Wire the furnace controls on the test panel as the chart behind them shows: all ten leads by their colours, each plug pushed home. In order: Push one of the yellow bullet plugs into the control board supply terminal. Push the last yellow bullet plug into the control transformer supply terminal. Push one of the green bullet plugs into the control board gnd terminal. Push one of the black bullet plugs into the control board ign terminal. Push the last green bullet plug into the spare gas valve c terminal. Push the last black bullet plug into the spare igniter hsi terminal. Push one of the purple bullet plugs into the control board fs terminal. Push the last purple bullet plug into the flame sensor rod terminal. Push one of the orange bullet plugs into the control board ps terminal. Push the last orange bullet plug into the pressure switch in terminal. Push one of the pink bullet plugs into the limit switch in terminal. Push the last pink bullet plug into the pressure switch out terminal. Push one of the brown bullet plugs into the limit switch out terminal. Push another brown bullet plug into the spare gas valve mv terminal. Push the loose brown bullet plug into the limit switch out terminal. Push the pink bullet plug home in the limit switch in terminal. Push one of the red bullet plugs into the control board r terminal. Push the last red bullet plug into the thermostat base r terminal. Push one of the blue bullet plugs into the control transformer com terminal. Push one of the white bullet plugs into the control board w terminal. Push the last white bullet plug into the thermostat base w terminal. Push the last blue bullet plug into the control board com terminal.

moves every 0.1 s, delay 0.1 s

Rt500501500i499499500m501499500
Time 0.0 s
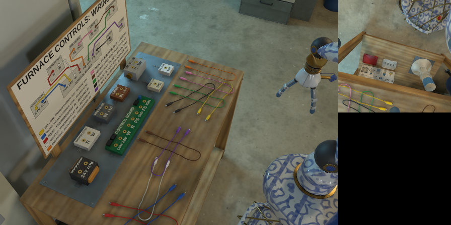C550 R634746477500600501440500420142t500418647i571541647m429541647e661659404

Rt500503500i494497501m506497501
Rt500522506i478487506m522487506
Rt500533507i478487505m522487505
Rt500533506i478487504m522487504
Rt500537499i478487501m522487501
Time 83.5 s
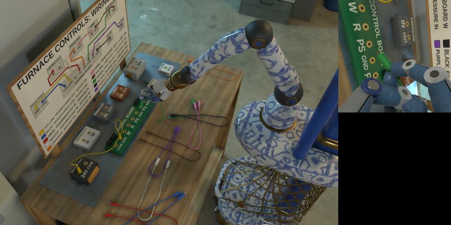C550 R473771492424564506462447576013t500528603i508499642m493497641e577671478

R491511503534477497500
R492512503531479497500
R493514502526483498500
R493517502519488498500
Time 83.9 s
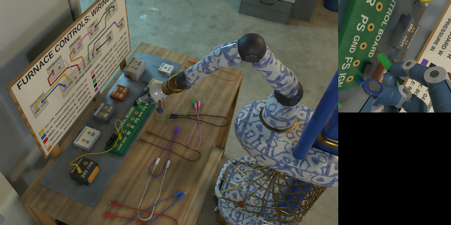C550 R469776494423563511441423526013t500528603i508499642m493497641e570676467

R494518501511494499500
R495516502
R498509501500500500500
R500503501
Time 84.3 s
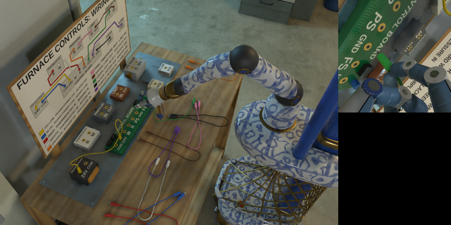C550 R467783494423562513439422511013t500528603i508499642m493497641e564683461

hold
hold
R498504501500500496500
R496508503500500492500
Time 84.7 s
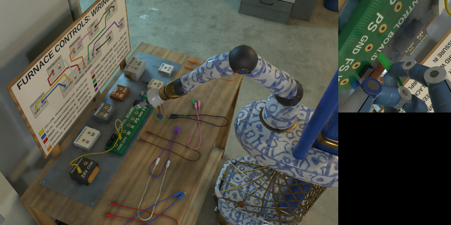C550 R467783495423563513438422511013t500528603i508499642m493497641e564684461

R494509504501500491500
R495507504501500492500
R497506503500500495500
R498505503
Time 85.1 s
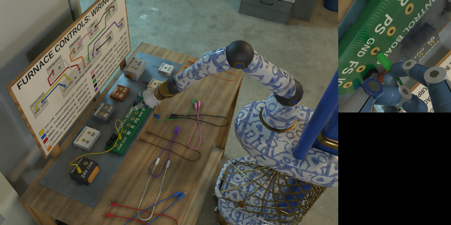C550 R465787496431571514429430510013t500528603i508499642m493497641e562684468

R499505501
R500506500
R502507500
R504510499
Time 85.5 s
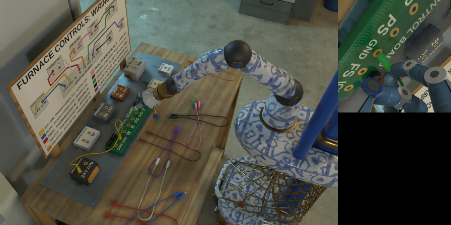C550 R464789497432572514429430510013t500528603i507500642m493498641e560685470

R503511499
R502512500i485495491m515496491
R503512499t500500499
R503511498t500500498i485493490m515494490
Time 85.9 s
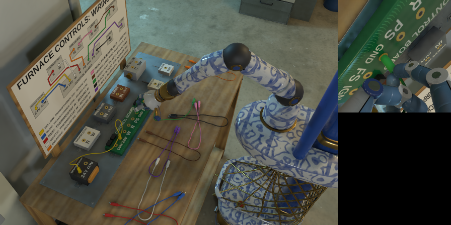C550 R465791496431571514429430510014t500528603i507503643m492502642e559687468

R502509499i485493491m515494491
R499507500i486493490
R497504501
R496500501
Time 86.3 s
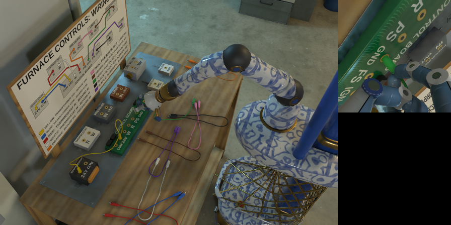C550 R466792496431571514430430510014t500528601i507504643m492503642e559687467

R496497501
R497495500
Rt500500502m514498492
R499497500i486499493
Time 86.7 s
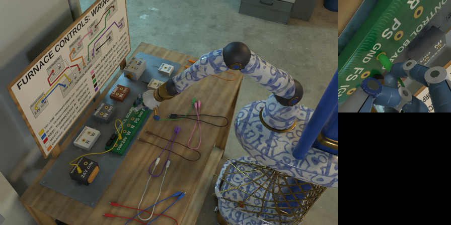C550 R465791497432572514429431510013t500528601i507499641m493498641e560686469

Rt500500501i486500493m514500493
Rt500500499
Ri507504502m494504502
Ri512506502m489506502
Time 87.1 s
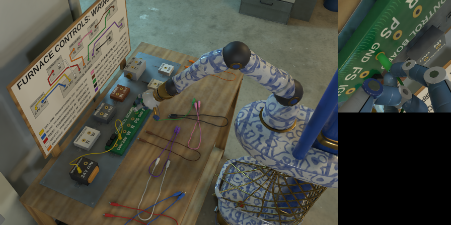C550 R464790497432572514429431510013t500528602i507499642m493498641e560686469

Ri510506500m490506500
R501500500t500500501i511507502m488508502
Ri502504503m497505503
Ri498503504m502504504
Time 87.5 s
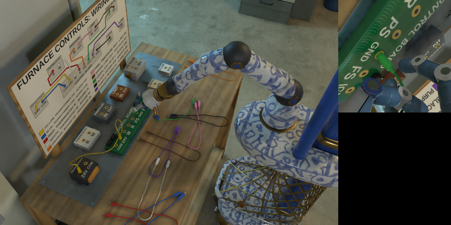C550 R464790496432572514429430510028t500528602i518505643m482505643e560686469

Ri495501503
Ri495500501m505500501
hold
hold
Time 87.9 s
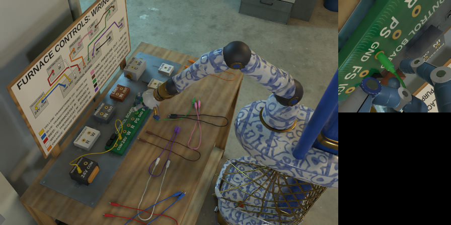C550 R464790497432572514429430510025t500528602i515508647m485507646e560686469

R507495499
R516488499
R525480500499501499500m500501501
R531477503496503497500
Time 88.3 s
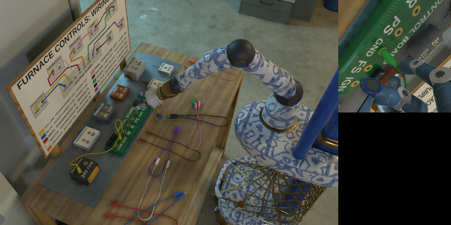C550 R469787496432572514429430510023t500528602i514507647m487507646e562683468

R529481506491508493500
R524484510487513490500
R521483513484517488500
R522483516481523488500
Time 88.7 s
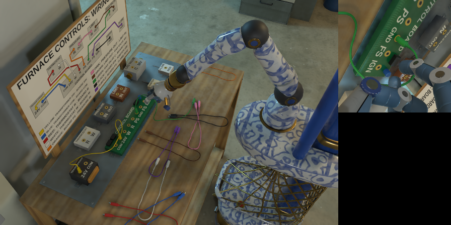C550 R481779499441580512425441530024t500528602i514507647m486508647e574673481

R524485518478529489500
R526489520478533491500
R527492523479536494500
R529494524480538498500
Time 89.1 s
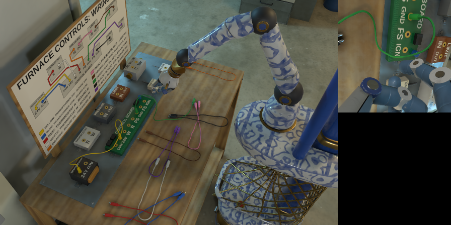C550 R492773508457590508442466574024t500528602i514507647m486508647e583669495

R530495525481539500500
R530496525481539501500
R530497525482539502500
R530497525483539503500
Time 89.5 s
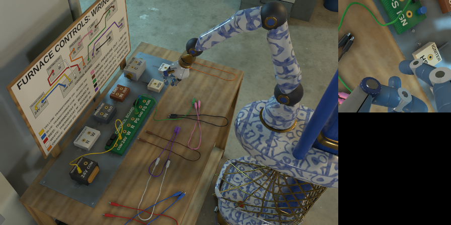C550 R505772518461592505494492600024t500528602i514507647m486508647e591666497

R530498524482539503500
R530498524482539503500
R530498525482538503500
R531499524482537505500
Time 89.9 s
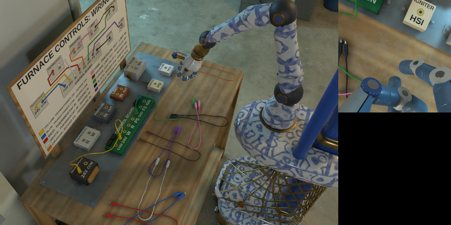C550 R517771529459591504550519585024t500528602i514507647m486508647e599663497

R530500524482537508500
R529500523482535511500
R527500521482531514500
R525500519482526517500
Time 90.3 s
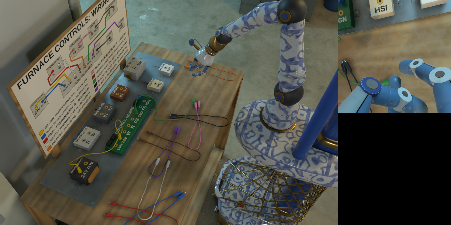C550 R530770539449586504580546540024t500528602i514507647m486508647e606661498

R523500518484522519500
R522500519487517519500
R521500519490512517500
R520500517493508511500
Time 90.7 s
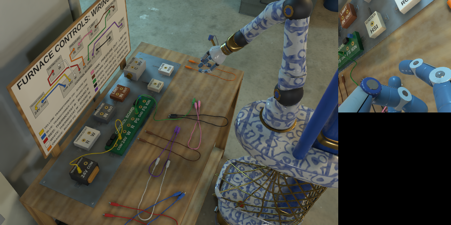C550 R540770547429570504570571504024t500528602i513507647m486508647e613661503

R517501514496504506500
R510500507
hold
R500500500500500500500
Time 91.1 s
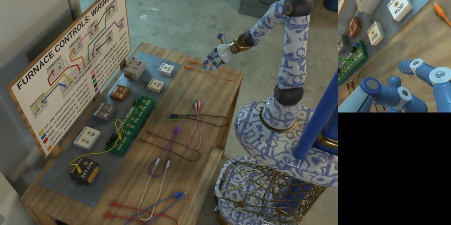C550 R546770552424564505564577496024t500528602i513507647m486508647e615663508

hold
hold
B500505500
B500514500
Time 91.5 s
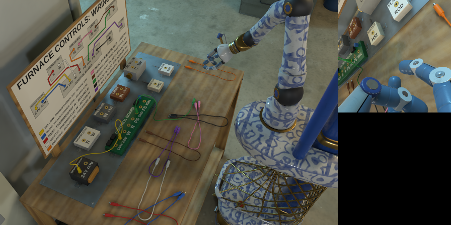C550 R545770552424564505564577496024t500528602i513507647m486508647e615663508

B500524500
B499532500
B499539499
B499545499
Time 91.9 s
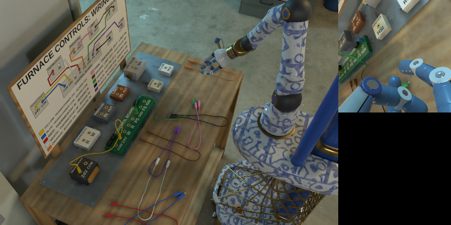C550 R541770542424564505564577496024t500528602i513507647m486508647e612663500

B500549500
B499552500
B499552500
B499551499
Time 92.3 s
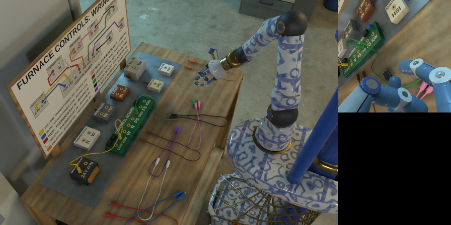C550 R532770522424564505564576496024t500528602i513507647m486508647e603663481

B500547499
B500541500
B499535500
B499527500
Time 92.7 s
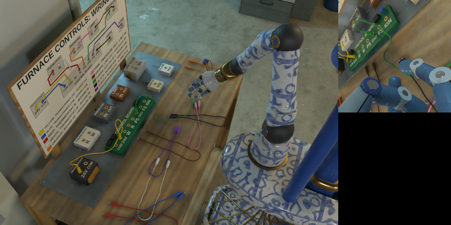C550 R525770505424564505564576496024t500528602i513507647m486508647e595663463

B500518500
hold
hold
hold
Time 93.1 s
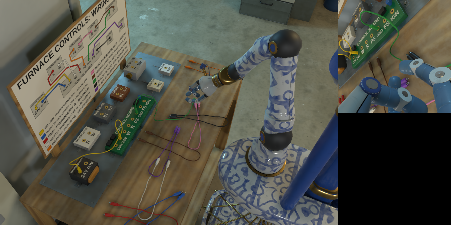C550 R522770499424564505564576496024t500528602i513507647m486508647e592663455

hold
hold
hold
R500509500
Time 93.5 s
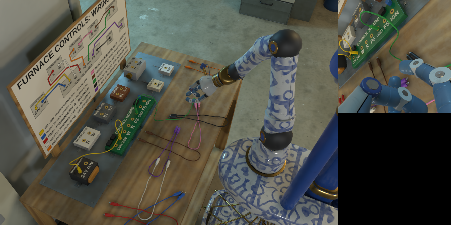C550 R522770499424564505564577496024t500528602i513507647m486508647e592663455

R500519499
R500530500
R499537499
R499539499
